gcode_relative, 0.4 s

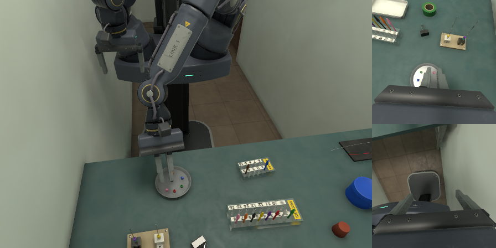R 260 -165 187, 0 0 -100, 0 -100 0, 110. L 602 -34 66, 57 9 -82, 16 -99 1, 14. Camera 936 -3 599, -70 5 -71, 7 100 0

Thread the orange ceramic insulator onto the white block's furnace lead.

T2 G91 G1 X-40.8 Y12.1 Z-20.5 A-0.1 B0.2 C-0.1 S13.9
